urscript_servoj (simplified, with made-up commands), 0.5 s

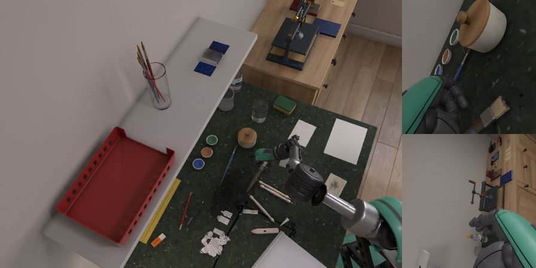R joints 107 61 -16 124 -91 88 -33, 361 -165 636, 45 89 7, 84 -40 -37, 96, tips 15 -12 123, 21 106 124, 4 106 125, -13 107 122, -28 104 102. L joints -46 136 24 100 64 -66 93, 532 417 26, -24 30 -92, -77 -64 -1, 19, tips 17 -23 106, 17 -70 108, 7 -44 75, -10 -40 67, -21 -39 60. Torso joints 180. Camera -86 799 1464, 52 -11 -85, -31 -95 -6
right: servoj([1.8753, 1.0721, -0.2856, 2.1716, -1.5830, 1.5355, -0.5797])
right: rq_move(0)
right: set_thumb([0.015, -0.012, 0.123])
right: set_index([0.021, 0.106, 0.124])
right: set_middle([0.004, 0.106, 0.125])
right: set_ring([-0.013, 0.107, 0.122])
right: set_little([-0.028, 0.104, 0.102])
left: servoj([-0.7954, 2.3673, 0.4174, 1.7462, 1.1233, -1.1530, 1.6256])
left: rq_move(205)
left: set_thumb([0.017, -0.023, 0.106])
left: set_index([0.017, -0.070, 0.108])
left: set_middle([0.007, -0.044, 0.075])
left: set_ring([-0.010, -0.040, 0.067])
left: set_little([-0.021, -0.039, 0.060])
set_torso([0.180])

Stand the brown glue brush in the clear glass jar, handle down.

right: servoj([1.8744, 1.0722, -0.2849, 2.1718, -1.5828, 1.5347, -0.5800])
left: servoj([-0.8510, 2.3837, 0.4230, 1.7164, 1.1009, -1.1278, 1.6583])
left: rq_move(204)
